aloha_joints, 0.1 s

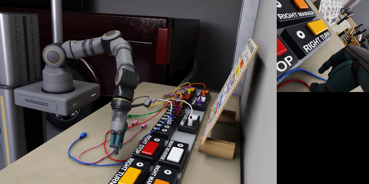R joints -21 72 -71 88 49 39 34, 504 -290 46, 0 0 -100, 13 -99 0, 12, tips 12 23 104, 13 57 105, 5 36 63. Torso joints 565. Base. Camera 777 -896 432, -33 90 -29, 93 36 6
[-0.366, 1.250, -1.231, 1.544, 0.863, 0.679, 0.585, 0.15, 0.012, 0.023, 0.104, 0.013, 0.057, 0.105, 0.005, 0.036, 0.063, 0.565, 0.000, 0.000, 0.000]

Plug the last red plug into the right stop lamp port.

[-0.364, 1.264, -1.221, 1.539, 0.868, 0.667, 0.593, 0.15, 0.012, 0.023, 0.104, 0.013, 0.058, 0.105, 0.005, 0.036, 0.062, 0.565, 0.000, 0.000, 0.000]
